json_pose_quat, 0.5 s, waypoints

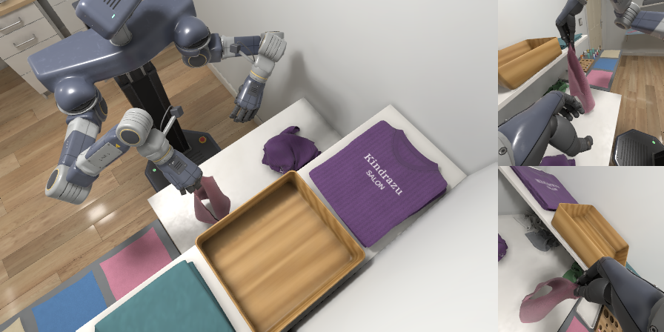R 517 -61 473, 0 0 -100, 95 31 0, 0, tips 16 44 125, 22 56 127, 4 49 127, -12 47 122, -28 49 109. L 354 194 401, -30 -29 -91, -70 71 0, 45, tips 15 -17 124, 21 -76 125, 4 -77 125, -13 -77 122, -28 -79 109. Base. Camera 840 -98 1286, -30 22 -93, 59 81 0
{"right": {"position": [0.517, -0.061, 0.473], "rotation": [0.001, 0.587, 0.809, 0.001], "gripper": 0.000, "thumb": [0.016, 0.044, 0.125], "index": [0.022, 0.056, 0.127], "middle": [0.004, 0.049, 0.127], "ring": [-0.012, 0.047, 0.122], "little": [-0.028, 0.049, 0.109]}, "left": {"position": [0.354, 0.194, 0.401], "rotation": [0.198, 0.369, -0.904, 0.079], "gripper": 0.045, "thumb": [0.015, -0.017, 0.124], "index": [0.021, -0.076, 0.125], "middle": [0.004, -0.077, 0.125], "ring": [-0.013, -0.077, 0.122], "little": [-0.028, -0.079, 0.109]}, "base": [0.000, 0.000, 0.000]}

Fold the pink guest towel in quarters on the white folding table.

{"right": {"position": [0.526, -0.061, 0.473], "thumb": [0.022, 0.092, 0.096], "index": [0.018, 0.023, 0.111], "middle": [0.005, 0.034, 0.118]}, "left": {"index": [0.021, -0.077, 0.125]}, "base": [-0.009, 0.000, 0.000]}
